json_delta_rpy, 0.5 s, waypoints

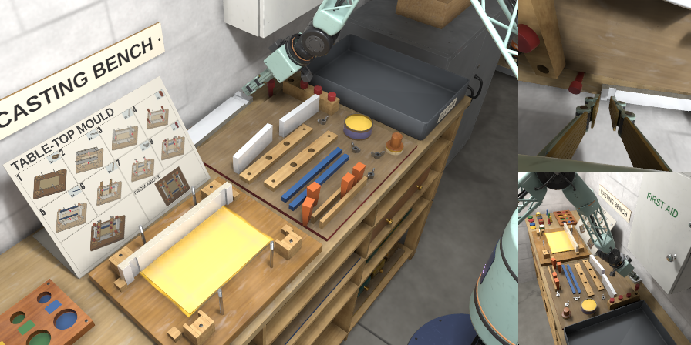R 976 -26 70, 66 6 -75, -8 100 1, 25. Camera 85 977 996, 47 -54 -70, -76 -65 0

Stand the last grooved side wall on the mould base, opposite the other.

{"arm": {"position": {"x": 28.3, "y": 1.0, "z": -29.5}, "rotation": {"roll": -0.5, "pitch": -0.7, "yaw": -0.3}}}
